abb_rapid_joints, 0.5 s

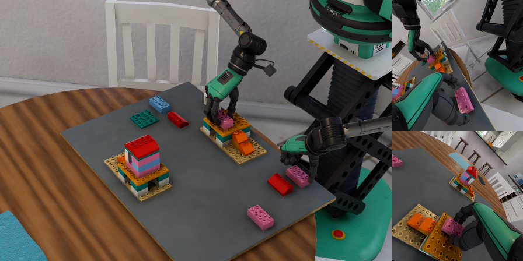R joints 85 35 -98 115 36 -78 90, 477 -37 86, 0 1 -100, 100 -2 0, 28, tips 15 25 125, 24 68 125, 6 68 126, -10 43 56, -22 41 51. L joints 61 69 -73 104 108 -60 -71, 417 221 47, 0 1 -100, 4 100 1, 72, tips 15 -4 124, 24 -90 125, 6 -90 125, -10 -40 66, -21 -39 60. Torso joints 235. Base. Camera 1376 1079 1162, -46 -64 -62, -81 58 1
T_ROB_R: MoveAbsJ [85.2,35.3,-97.9,114.9,36.4,-77.9,90.0], vmax, fine, tool0;
T_ROB_R: g_MoveTo 28.1;
T_ROB_R: Set_thumb [15.3,24.6,124.5];
T_ROB_R: Set_index [23.8,67.7,125.3];
T_ROB_R: Set_middle [6.1,67.6,125.9];
T_ROB_R: Set_ring [-9.9,42.5,56.2];
T_ROB_R: Set_little [-22.0,41.3,51.3];
T_ROB_L: MoveAbsJ [60.8,68.6,-72.6,103.7,108.5,-59.8,-70.7], vmax, fine, tool0;
T_ROB_L: g_MoveTo 71.6;
T_ROB_L: Set_thumb [15.0,-3.6,124.4];
T_ROB_L: Set_index [23.5,-90.1,125.3];
T_ROB_L: Set_middle [5.8,-90.3,125.2];
T_ROB_L: Set_ring [-10.4,-40.0,66.1];
T_ROB_L: Set_little [-21.2,-38.7,59.9];
Set_torso [235.1];
Set_base [0.0,0.0,0.0];

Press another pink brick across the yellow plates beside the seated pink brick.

T_ROB_R: MoveAbsJ [85.6,35.5,-97.4,115.5,36.6,-78.5,89.9], vmax, fine, tool0;
T_ROB_R: g_MoveTo 39.6;
T_ROB_R: Set_thumb [15.2,19.0,124.5];
T_ROB_R: Set_index [23.8,73.4,125.2];
T_ROB_R: Set_middle [6.2,74.9,125.9];
T_ROB_R: Set_ring [-9.9,41.6,59.2];
T_ROB_R: Set_little [-21.6,41.4,53.7];
T_ROB_L: MoveAbsJ [59.7,67.6,-72.9,102.1,108.4,-59.1,-71.9], vmax, fine, tool0;
T_ROB_L: g_MoveTo 45.9;
T_ROB_L: Set_thumb [15.6,-18.7,123.9];
T_ROB_L: Set_index [23.5,-79.3,125.3];
T_ROB_L: Set_middle [6.6,-80.7,124.8];
T_ROB_L: Set_ring [-10.5,-40.6,65.1];
T_ROB_L: Set_little [-21.2,-38.7,58.4];
Set_base [-0.1,0.0,0.0];
